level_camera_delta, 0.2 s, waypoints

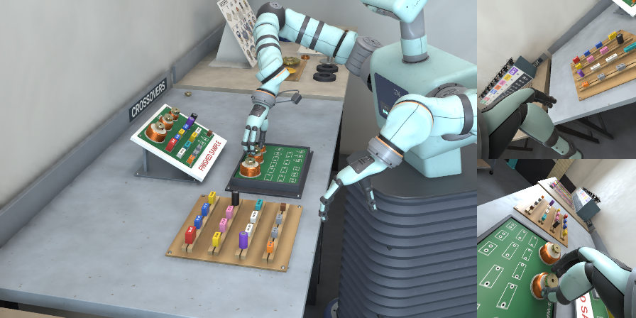R 52 628 1459, 0 100 -1, -54 -1 -84, 30, tips 13 18 105, 18 61 105, 3 60 105. L 209 544 976, 0 100 0, 97 0 25, 81, tips 13 10 103, 18 -89 104, 3 -90 105. Base. Camera 1538, 0 41 91, 100 -1 0

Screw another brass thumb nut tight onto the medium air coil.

R499500500501502499494t500505500i500497500m500496500 L500500500500500500500 B500500500
